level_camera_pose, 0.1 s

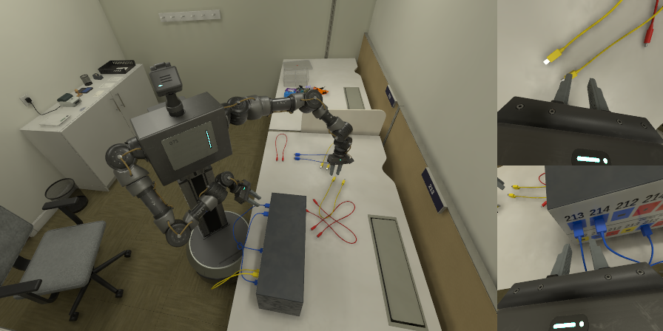R -39 960 697, 71 69 -14, -19 0 -98, 34. L 419 1053 940, -10 97 -22, -98 -14 -17, 30. Base. Camera 1127, -6 71 70, 100 9 0
R490740424571569486481500402034 L605763485490597478402486483030 B500500500

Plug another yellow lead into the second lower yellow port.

L605762486491597478413482454030
